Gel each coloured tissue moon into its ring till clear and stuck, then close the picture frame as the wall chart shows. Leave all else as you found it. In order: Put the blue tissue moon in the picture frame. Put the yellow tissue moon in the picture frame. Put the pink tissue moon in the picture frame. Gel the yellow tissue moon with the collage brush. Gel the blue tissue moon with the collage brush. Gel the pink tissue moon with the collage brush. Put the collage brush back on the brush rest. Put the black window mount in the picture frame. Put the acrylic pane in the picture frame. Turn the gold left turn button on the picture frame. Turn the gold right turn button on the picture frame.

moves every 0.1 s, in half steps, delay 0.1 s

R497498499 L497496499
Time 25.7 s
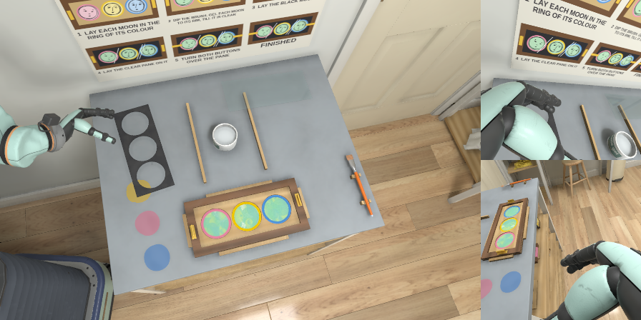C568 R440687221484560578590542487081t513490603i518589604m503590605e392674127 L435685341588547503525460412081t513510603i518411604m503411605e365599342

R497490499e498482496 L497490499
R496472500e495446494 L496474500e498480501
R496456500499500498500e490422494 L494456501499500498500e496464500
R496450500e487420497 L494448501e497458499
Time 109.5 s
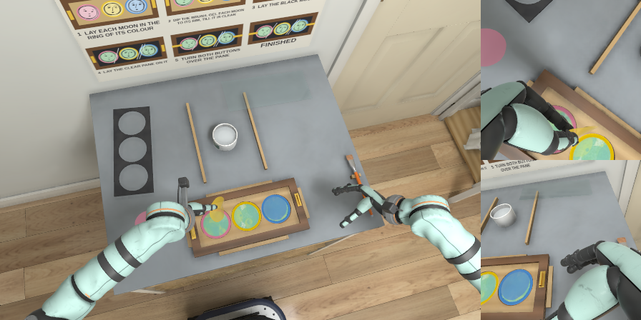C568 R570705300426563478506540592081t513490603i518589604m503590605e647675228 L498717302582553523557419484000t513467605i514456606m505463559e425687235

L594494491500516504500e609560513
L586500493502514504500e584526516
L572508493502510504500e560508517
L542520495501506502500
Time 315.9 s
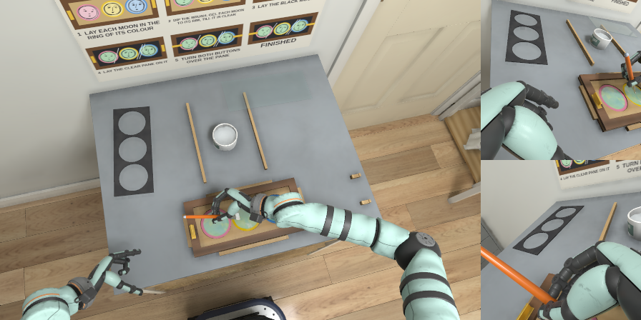C568 R495722300424551459463517591002t511519606i517533595m505534592e604688269 L451714264584554495519461410061t513511603i513411604m505463563e392669177

R587486522
R589488523
R581490520
R554506514
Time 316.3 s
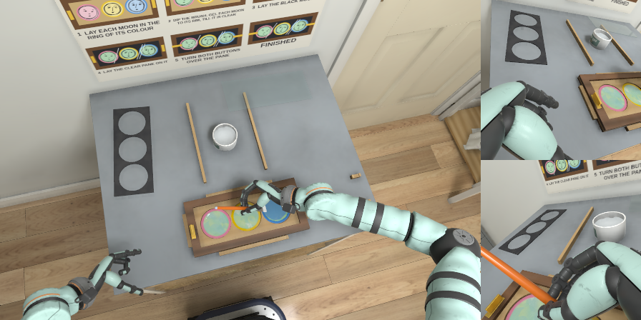C568 R516720306424551460463517591002t511519606i517533595m505534592e620674269 L451713264584554495519461410061t513511603i513411604m505463563e392669177

R524526504
R508526498
R504516498
R504510498
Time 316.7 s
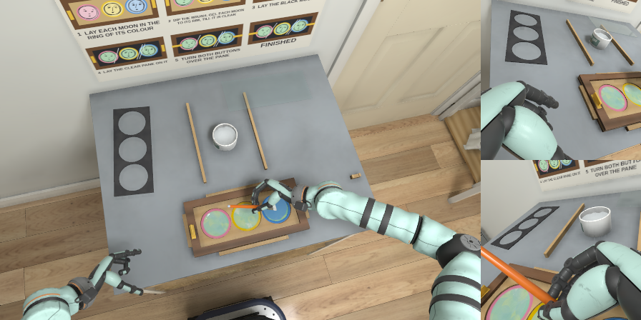C568 R519725307424551459462517591002t511519606i517533595m505534592e621677267 L451713264584554495519461410061t513511603i513411604m505463563e392669177

R504504496
R504500496
R504498496
R495496494
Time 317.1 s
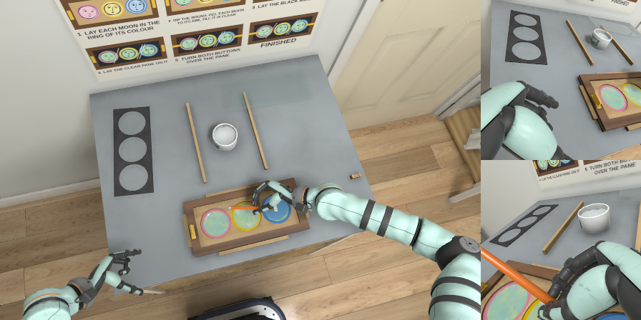C568 R520726306424551459462517591002t511519606i517533595m505534592e621678266 L451713264584554495519461410061t513511603i513411604m505463563e391669177

R483498493
R474498493
R471496492
R476494492
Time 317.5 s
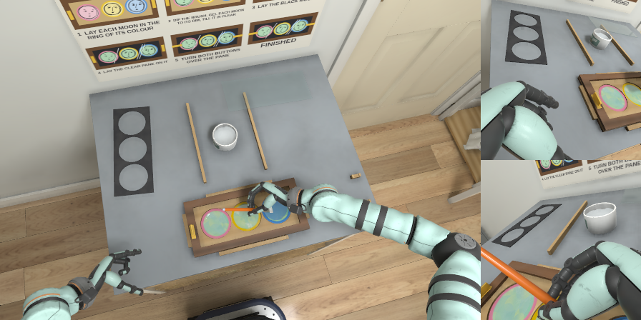C568 R515726305424551459462517591002t511519606i517533595m505534592e618678268 L451713264584554495519461410061t513511603i513411604m505463563e392669177

R483490493
R493482495
R504474498e504482507
R522482505e514478502
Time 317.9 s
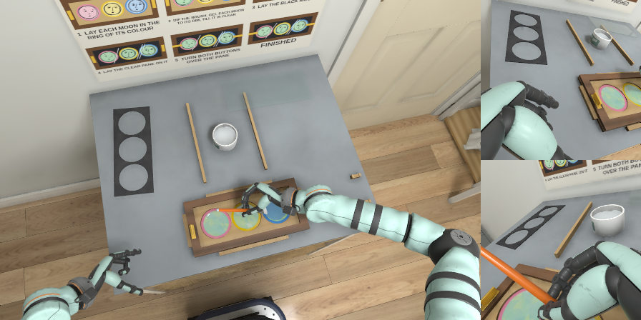C568 R513723304424551459462517591002t511519606i517533595m505534592e618676270 L451713264584554495519461410061t513511603i513411604m505463563e392669177

R539496507e521486492
R537508506e518502487
R529512504
R526510503
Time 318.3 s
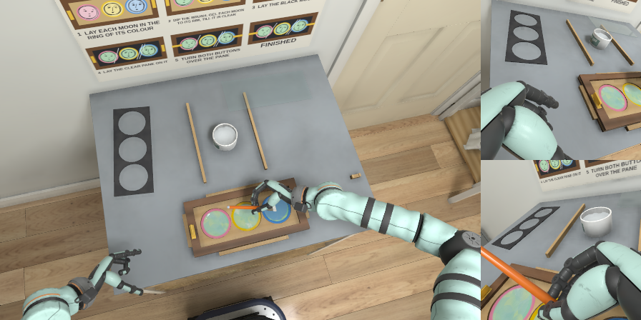C568 R520725306424551459462517591002t511519606i517533595m505534592e622675267 L451714264584554495519461410061t513511603i513411604m505463563e391669177

R524502504
R524500504
R524498504
R519500502
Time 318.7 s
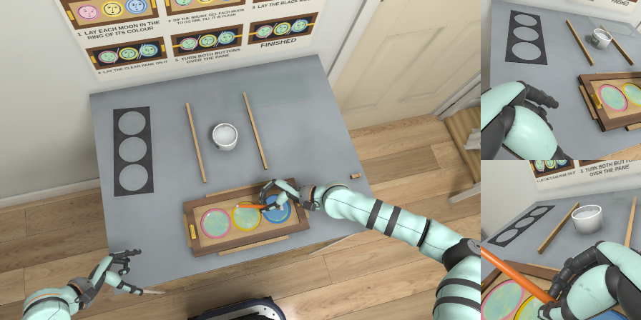C568 R525726307424551459462517591002t511519606i517533595m505534592e624677264 L451713264584554495519461410061t513511603i513411604m505463563e391669177

R510502502
R494502496
R479498493
R473496491
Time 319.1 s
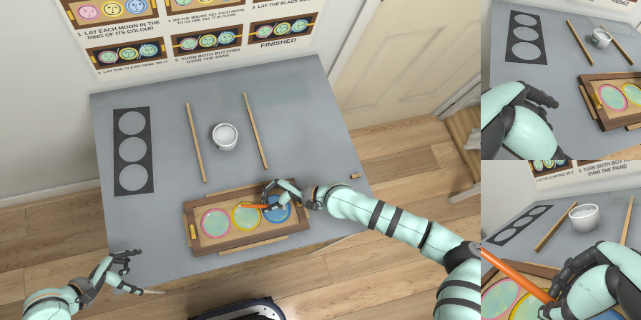C568 R524726307424551459462517591002t511519606i517533595m505534592e624678264 L451713264584554495519461410061t513511603i513411604m505463563e391669177

R473496491
R477496494
R484492495
R494482496
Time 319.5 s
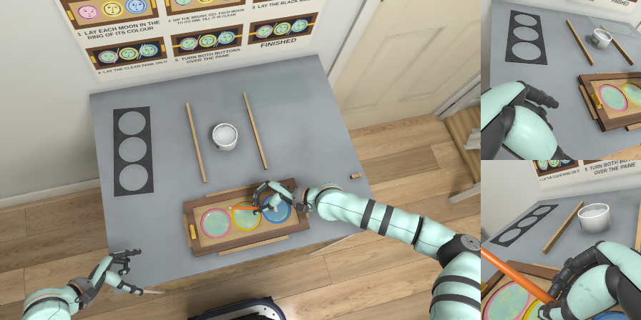C568 R519726306424551459462517591002t511519606i517533595m505534592e621676267 L451713264584554495519461410061t513511603i513411604m505463563e391669177

R502474499
R504490504
R510510511
R515510513
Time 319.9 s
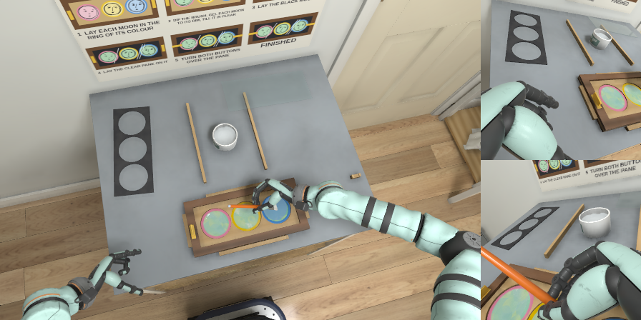C568 R519724307424551459462517591002t511519606i517533595m505534592e622674268 L451713264584554495519461410061t513511603i513411604m505463563e391669177

R520504513
R523502511
R523500511
R512500505
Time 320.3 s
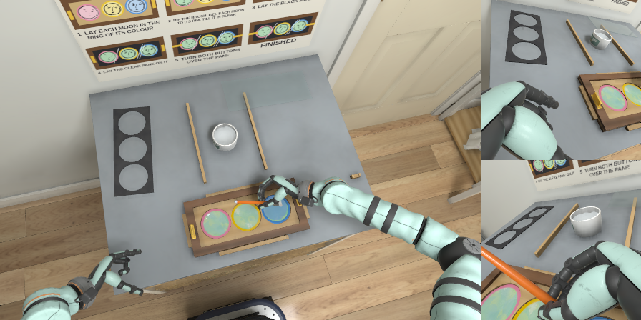C568 R524726310424551459462517591002t511519606i517533595m505534592e623678264 L451713264584554495519461410061t513511603i513411604m505463563e391669177

R498500501
R485500496
R474498493
R471498490
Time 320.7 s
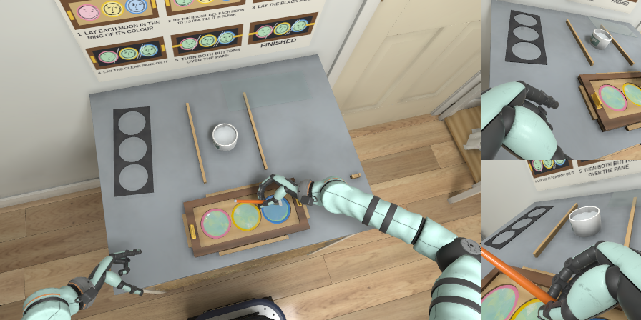C568 R522726310424551459462517591002t511519606i517533595m505534592e622679265 L451713264584554495519461410061t513511603i513411604m505463563e391669177

R471498490e481490521
R471496492
R471496492
R476494492
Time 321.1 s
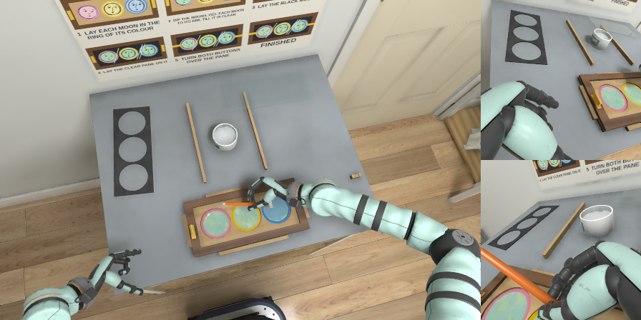C568 R515726309424551459462517591002t511519606i517533595m505534592e617676270 L451713264584554495519461410061t513511603i513411604m505463563e391669177

R483490493
R491480496
R499474498
R502480499
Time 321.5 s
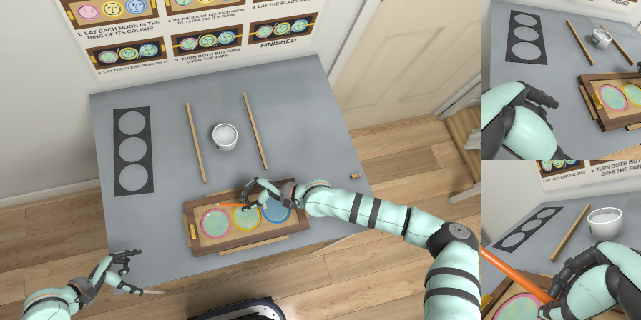C568 R512723308424551459463517591002t511519606i517533595m505534592e616673272 L451713264584554495519461410061t513511603i513411604m505463563e391669177

hold
hold
hold
hold
